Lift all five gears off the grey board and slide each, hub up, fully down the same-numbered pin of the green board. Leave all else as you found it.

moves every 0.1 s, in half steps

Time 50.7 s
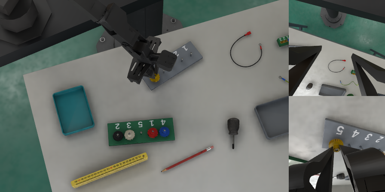C570 R502849395531594484538503593013 L548816454501600501590498543066

R515424493
R515422493
R515428493
R515436493
hold
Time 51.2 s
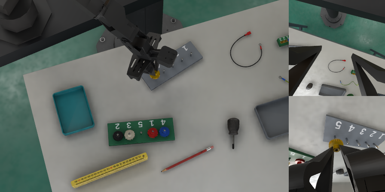C570 R502843395532593484538503593013 L548816454501600501590498543066

hold
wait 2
R514452486
R511450476495502490500
R503458458498508493500
R493468438500512496500
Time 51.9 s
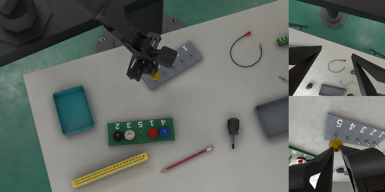C570 R502842393532593484538503592013 L548816454501600501590498543066

R490470413499516497500
R486474394499520497500
R485480386499524497500
R486480382497524497500
R486482382497524497500
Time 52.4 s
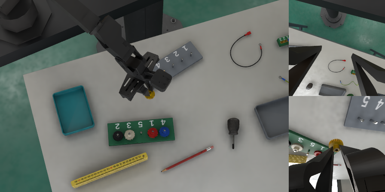C570 R498840375529594480550503586013 L548816454501600501590498543066

R486482382497524497500
R484486387497522497500
R483490396497520497500
R486494412497516497500
R493498427497514497500
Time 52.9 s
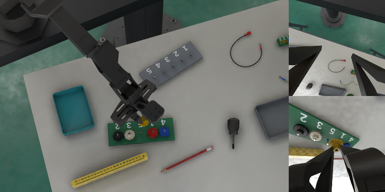C570 R494841354526594476562503578013 L548816454501600501590498543066

R499500451
R503502469
R506500485
R505496491497500497500
hold
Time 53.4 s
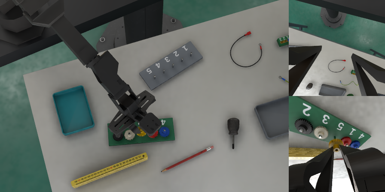C570 R493844349524594475565503576013 L548816454501600501590498543066

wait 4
R504492495498500499500
R503494497
R503496497
R503496497498500499500
R503498497
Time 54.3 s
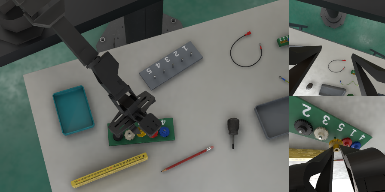C570 R492845349524594476565503576013 L548816454501600501590498543066

R503498497
R504498495498498499500
R504500495
R501502496
R501502496500500500500
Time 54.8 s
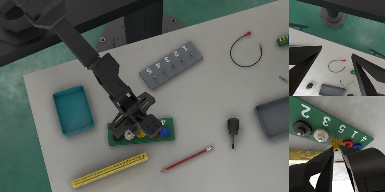C570 R492847349523594476565503576013 L548816454501600501590498543066

R501498496
hold
hold
hold
R505478493494500493500
R504472489491500490500
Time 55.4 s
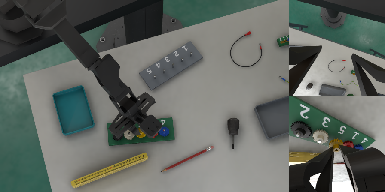C570 R492848349523594476565503576013 L548816454501600501590498543066

R501490492493500491500
R500504494496500494500
R498506493
R500506494499502497500
hold
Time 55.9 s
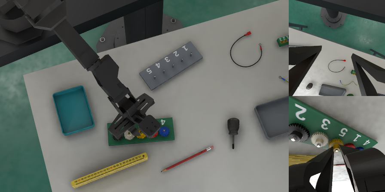C570 R492851349525594475564503576013 L548816454501600501590498543066

R500498494
hold
R500498494
R500498494499502497515
hold
R495498490
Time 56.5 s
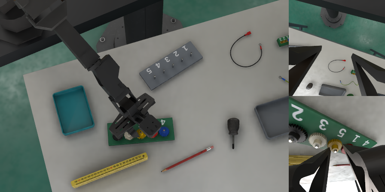C570 R493851350525593475564503576028 L548816454501600501590498543066

R495498492500502500500
R495498492
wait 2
R502464488495502496500
R509434486494500493507
R510408489
R510384489494502493524
R504360495495502496500
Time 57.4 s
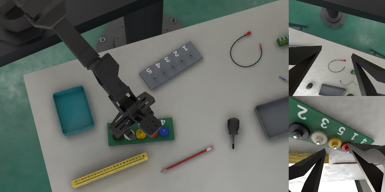C570 R493847350524594476564503577058 L548816454501600501590498543066

R493352502498502499508
R487360506500502500500
R486376508498502499500
R490402503496502499500
R494422500
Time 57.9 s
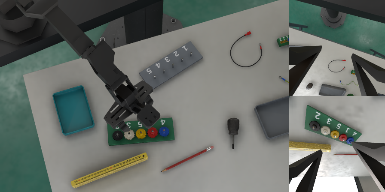C570 R490830352520596479565503576066 L548816454501600501590498543066

hold
R503444492494500493500
hold
hold
hold
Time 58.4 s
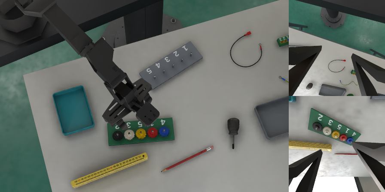C570 R489828353519596480565503576066 L548816454501600501590498543066

hold
hold
hold
hold
hold
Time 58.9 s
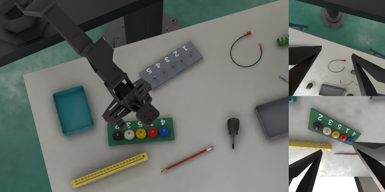C570 R489828353519596480565503576066 L548816454501600501590498543066

hold
hold
hold
hold
hold
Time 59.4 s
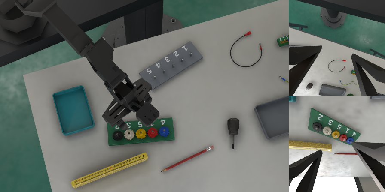C570 R489828353519596480565503576066 L548816454501600501590498543066

done
